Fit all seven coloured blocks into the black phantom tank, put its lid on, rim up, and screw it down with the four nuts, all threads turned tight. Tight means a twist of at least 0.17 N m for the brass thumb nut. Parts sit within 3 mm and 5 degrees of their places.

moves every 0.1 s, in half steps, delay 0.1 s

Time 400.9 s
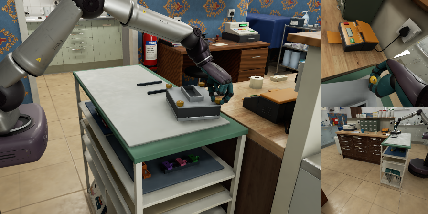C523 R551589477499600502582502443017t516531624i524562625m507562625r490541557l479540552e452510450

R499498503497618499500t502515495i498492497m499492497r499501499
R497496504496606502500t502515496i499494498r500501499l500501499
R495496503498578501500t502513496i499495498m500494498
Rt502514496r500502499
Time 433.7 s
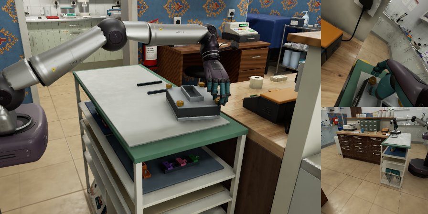C523 R552589477500600500523500403035t515522625i524572626m506572625r490540564l478540558e462533466

Rr500500502
Rr500500502l500500501
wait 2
R499498498503470501500l501499501e485454481
R501498497503440501500
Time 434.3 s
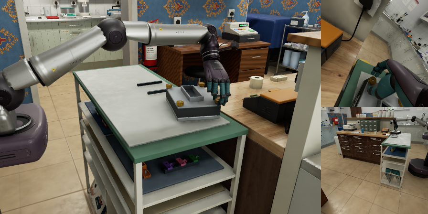C523 R552590477500600500527500404035t515522625i524572626m506572626r490540566l478540559e461532465

R498494496502412499500
R496496497502396499500
R496498500502388499500e455406422
R496500500501386497500
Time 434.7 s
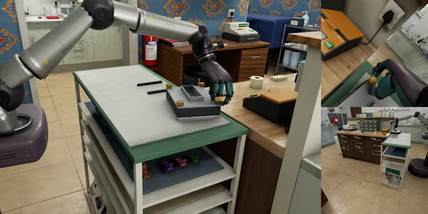C523 R552589477499600501576501435035t515522625i524572626m506572626r490540566l479539560e452513455

R496500500501394497500
R497498499501408497500
R499498498501440497500
hold
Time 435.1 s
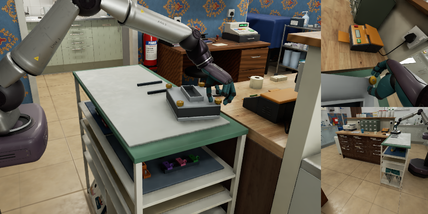C523 R552589477500600500599500485035t515522625i524572626m506572626r490540566l479539560e449506442

R498498501502490499500
Rt500506500i500493500m501494500
R499498498t500512500i500487500m501488500
Rt500512500i500487500m500487500
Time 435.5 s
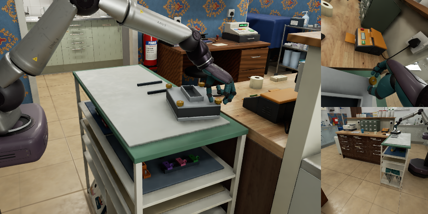C523 R552589477500600501599500489024t515527625i524566626m507566626r490540566l479539560e449505440

Rt500503499i500497499m500498499
Rt501513495i499496497m499496496r500500498l500500498
Rt503525490i498491495m499491494r500500497l500500497
R499498498500506500500t504531487i497487495m499487494l501500497
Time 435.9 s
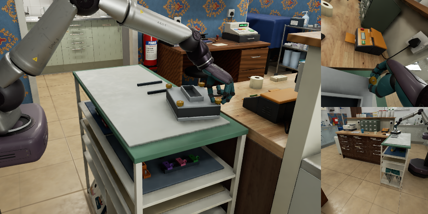C523 R551590477500600501599500489017t515531624i524562624m506563624r490540564l479539557e449505440

R500498496500532500500t503526490i498489496m500489495r500500497l501501497
R500498496500560500500t502528488i498487495m500487494r500500497
R500496496498576501500r500500497l500500498e510526568
R500496496498578501500i498488496r500500497l500500498
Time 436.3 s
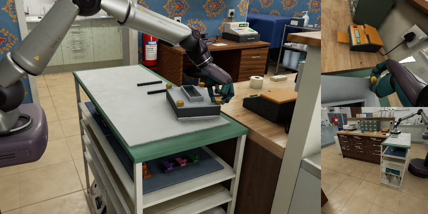C523 R551590477499600501593501462016t512532623i524561624m506564624r490540561l479540555e450507448

R500496496500570500500t507527489l500500498
R497496495499560498500m499486494r500501497l500501498
R497496495500552500500
R497498495498548501500t512528489l500501498
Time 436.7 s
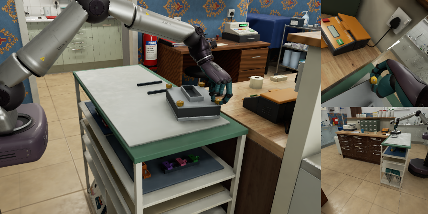C523 R552590477500600501572501430015t508532623i525560624m507564624r491541558l479540552e452513457

R497498495498548501500t513527489r499501499
R498498496498548501500
R500498496500548500500t515527488i496488495r499501499l500501499
R500498500500546500500
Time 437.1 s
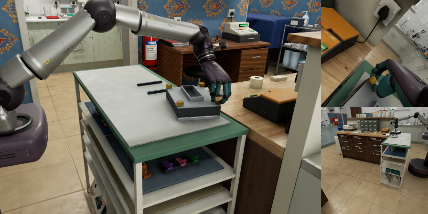C523 R551590477500600500549500413013t508533623i525561625m506561624r490541557l478541551e456521462

R500496500500546500500t517528488i496487494m499490495r500502499
R502496499501542502500
R502496499503530501500t519527488i496485494m500491496
Ri497484494m500494497
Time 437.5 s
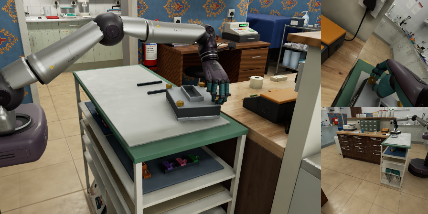C523 R551590476499600500526500403011t507534622i524562624m505558622r490543556l478542550e461532465

hold
Rt520527488m500494498
hold
Rt515521492i498487495m500495498
Rt506507499i499496499m500498499
Rt500499500i500501500m500501500
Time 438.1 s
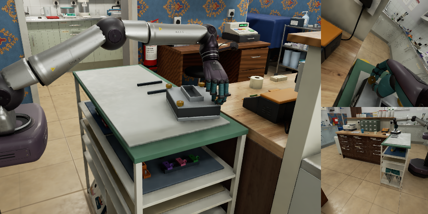C523 R551590477499600500523500403011t507534622i524562625m506559623r490543556l478542550e462533466

Rt501497500i500503500m500503500
Rt502496500i500505500m500505500
R500498500500500500500t507490501i500509500m500510501r500498504l500498504
Rt509489502i500506501m500511502r500499504l500499503
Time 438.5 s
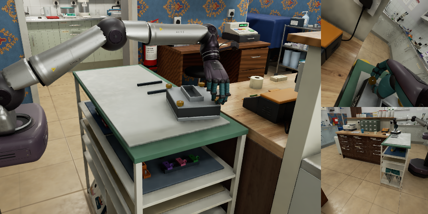C523 R552589477500600501523501403021t507530622i524566625m506564623r490543556l478542551e462533466

Rt507493502r500498507l501498506
Rt503498501m500502501r500500504l501499503
Rt501501500r500500503l500500502
Rr500500502l500500502
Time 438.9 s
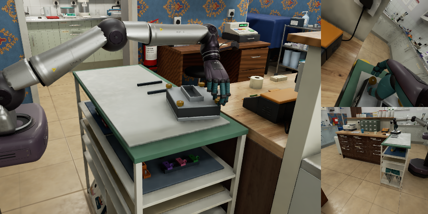C523 R552589477500600500523500403036t514521624i524571626m506572625r490541563l478540556e462533466

Rr500500502
hold
Rr500500501l500500502
R499498498500494500500r500499501
R499498498500470500500
R499496498501442497500r500499501l501500500e463412470
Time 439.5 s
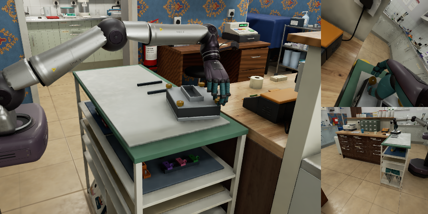C523 R552590477499600500526500403035t515522624i524571626m506572625r490541565l478539559e461531465

R496496497501412497500
R496496497502392499500
R495498498500388500500
R497500499499396498500
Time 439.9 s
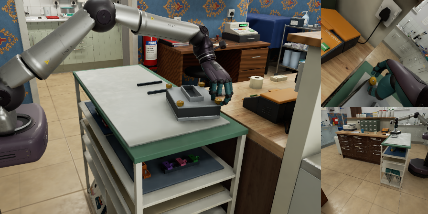C523 R552589477499600500571501429035t515522624i524571626m506572625r490540566l479539559e452512455

R497500499501426497500
hold
hold
Rt500503500i500496500m500497500
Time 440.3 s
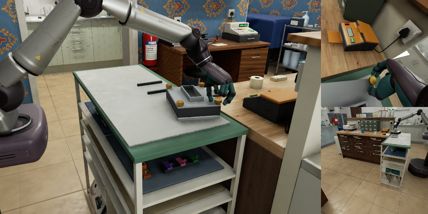C523 R551589477500600500593500463035t515522624i524571626m506572625r490540566l479539559e449507449

Rt500511500i500487500m500488500
R499498498500500500500i500487500
Rt500510500i500493499m500489500
Rt501503499i499496499m500498499
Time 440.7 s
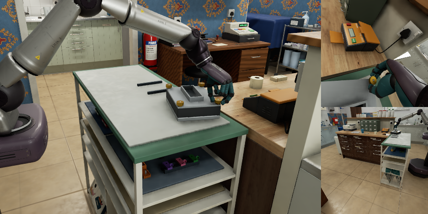C523 R552589477500600500593500463018t515529625i524562626m506562626r490540566l479539559e449507449

Rt502521492i498488495m500491495r500501498l500500499
Rt505537483i496480492m499484491r500500497l500500497
R497498499t505538482i496479491m499483491
R499496498500502500500t505538482i496478491m499482491r500500497
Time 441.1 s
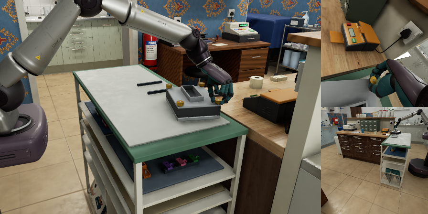C523 R552590477500600500593500464015t515531624i523561626m505561625r490540563l479540557e449507449

R499498498500520500500t505538481r500500497l501501498e508510511
R498498496500546500500t505539480i497477490m500481490l501501498
R498498496500558500500t506540479i496477490r500500497l501501498
R499496498500560500500t507542477i493477489m502482490l500500498
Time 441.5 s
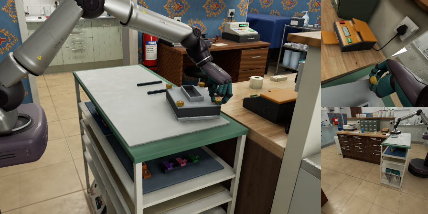C523 R551590477500600500581500442008t512534623i530555624m500557623r490540560l479541554e451509453

R501496497500554500500i489482491r500501497l500500498
R503496496500550500500i490483492l500500498
R503496494499548498500t510537479r500501498l500501498
R503496494499548498500
